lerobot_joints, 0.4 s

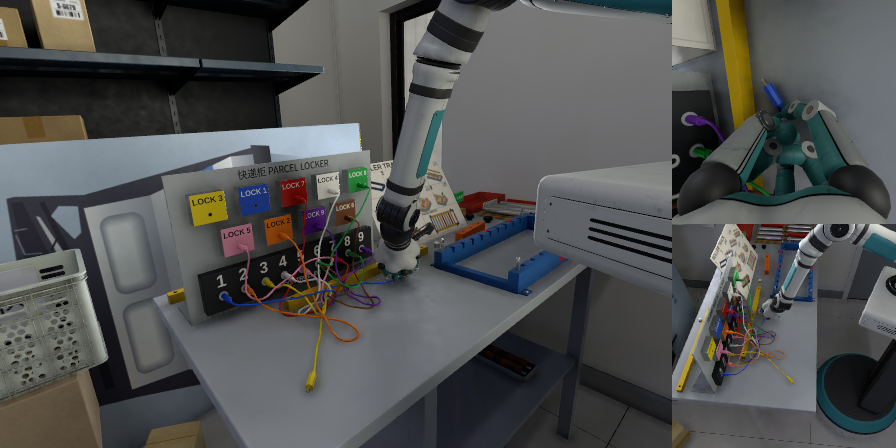R joints -27 58 103 -103 27 -15, 632 165 13, 54 -22 -81, -60 57 -55, 25, tips 0 17 122, 7 -1 143, -15 -21 75, 12 -14 97, -4 1 142. Torso joints 765. Base. Camera -130 504 386, 94 -23 -27, -26 -96 -7
{"j1.pos": -26.6, "j2.pos": 57.6, "j3.pos": 103.4, "j4.pos": -102.6, "j5.pos": 26.5, "j6.pos": -15.4, "grip.pos": 16, "thumb_x.pos": 0.0, "thumb_y.pos": 16.9, "thumb_z.pos": 121.6, "index_x.pos": 6.8, "index_y.pos": -0.8, "index_z.pos": 143.5, "middle_x.pos": -15.2, "middle_y.pos": -20.9, "middle_z.pos": 74.6, "ring_x.pos": 12.4, "ring_y.pos": -14.4, "ring_z.pos": 97.1, "little_x.pos": -4.5, "little_y.pos": 0.8, "little_z.pos": 141.8, "t1.pos": 765.0, "forward.pos": 0.0, "left.pos": 0.0, "turn_left.pos": 0.0}

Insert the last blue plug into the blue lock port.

{"j1.pos": -26.5, "j2.pos": 57.0, "j3.pos": 102.1, "j4.pos": -76.2, "j5.pos": 30.1, "j6.pos": -24.0, "grip.pos": 20, "thumb_x.pos": 0.0, "thumb_y.pos": 27.6, "thumb_z.pos": 102.4, "index_x.pos": -1.1, "index_y.pos": 1.7, "index_z.pos": 138.3, "middle_x.pos": -13.1, "middle_y.pos": -18.1, "middle_z.pos": 89.7, "ring_x.pos": 12.0, "ring_y.pos": -16.8, "ring_z.pos": 93.2, "little_x.pos": 2.8, "little_y.pos": 0.8, "little_z.pos": 137.4, "t1.pos": 765.0, "forward.pos": -0.1, "left.pos": -0.1, "turn_left.pos": 0.0}
